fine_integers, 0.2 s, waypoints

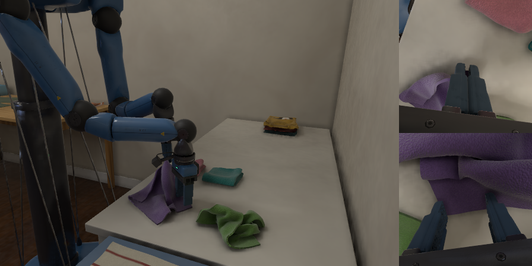R 562 -64 828, 0 0 -100, -74 67 0, 52. L 446 49 903, 9 0 -100, 93 35 8, 5. Base. Camera 898 -823 1287, -34 90 -28, 93 36 2
56176,-6384,82831,-12735,28716,-71,5159,44625,4936,90272,17503,25164,765,458,0,0,0

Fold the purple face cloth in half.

56193,-6386,82497,-12778,28678,-60,5159,44625,4920,90275,17528,25144,772,0,-1,3,-2
